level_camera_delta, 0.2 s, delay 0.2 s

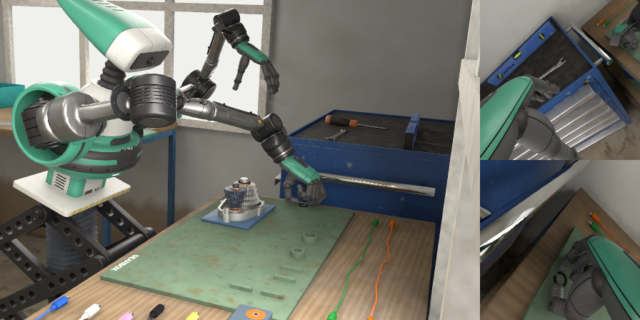R 180 417 1290, 0 100 1, 96 0 -27, 9, tips 17 29 107, 18 63 108, 6 44 71, -10 40 63, -21 40 57. L 49 156 1608, 0 100 0, -92 0 39, 96, tips 15 12 123, 21 -106 124, 4 -106 125, -13 -107 122, -28 -104 102. Base. Camera 422, 1 23 97, 100 -5 0

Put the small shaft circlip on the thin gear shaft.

R495477496500500500497t500501499i501496499m500500496r499501496l500501498 L500500500
